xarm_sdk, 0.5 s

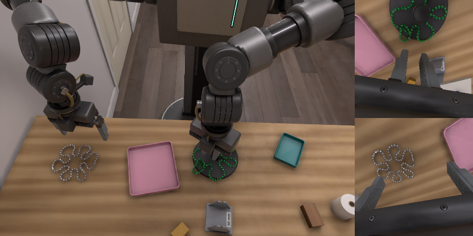R 556 -302 157, 0 0 -100, 0 100 0, 110. L 556 50 145, 0 1 -100, 43 90 1, 21. Base. Camera 859 13 723, -57 -10 -82, -16 99 -1
right.set_servo_cartesian([555.8, -302.3, 157.3, -180.0, 0.0, 180.0])
right.set_gripper_position(850)
left.set_servo_cartesian([555.8, 50.3, 145.3, 179.7, -0.4, 154.5])
left.set_gripper_position(164)
base.move(0.0, 0.0, 0.0)

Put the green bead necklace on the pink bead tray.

right.set_servo_cartesian([556.0, -302.3, 156.9, -180.0, -0.1, 180.0])
left.set_servo_cartesian([547.1, 12.8, 70.4, 179.7, -0.1, 140.4])
left.set_gripper_position(155)
